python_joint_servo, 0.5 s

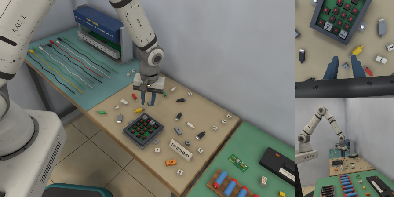R joints 54 38 116 0 26 131, 333 -382 890, 0 0 -100, 9 100 0, 28. Torso joints 566. Base. Camera -259 -408 1479, 72 3 -69, 9 -100 4
arm.servo_j([0.950, 0.659, 2.031, -0.004, 0.458, 2.284])
arm.gripper.move(0.028)
torso.move(0.566)
base.move(0.000, 0.000, 0.000)

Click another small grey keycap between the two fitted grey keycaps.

arm.servo_j([0.878, 0.753, 1.914, 0.001, 0.477, 1.780])
